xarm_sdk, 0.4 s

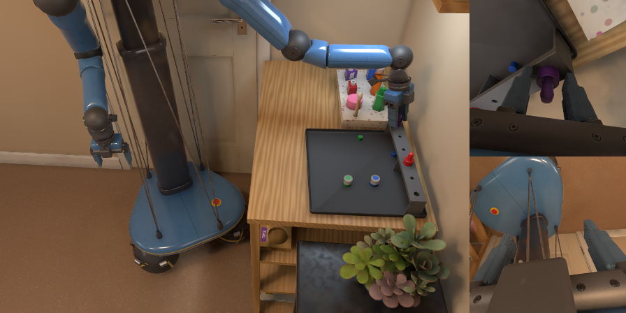R 148 -225 807, -14 2 -99, -35 -94 3, 94. L 500 693 913, 25 6 -97, -25 97 0, 42. Base. Camera 1224 -178 1821, -65 25 -72, 40 92 -5
right.set_servo_cartesian([147.7, -224.7, 807.0, 178.3, 7.8, -20.6])
right.set_gripper_position(850)
left.set_servo_cartesian([500.4, 692.8, 912.6, 179.9, 14.7, -165.6])
left.set_gripper_position(380)
base.move(0.0, 0.0, 0.0)

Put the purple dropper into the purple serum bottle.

right.set_servo_cartesian([147.5, -224.8, 807.0, 178.3, 7.8, -20.6])
left.set_servo_cartesian([500.1, 693.1, 912.5, 179.9, 14.8, -165.6])
left.set_gripper_position(181)
base.move(-0.2, 0.0, 0.0)
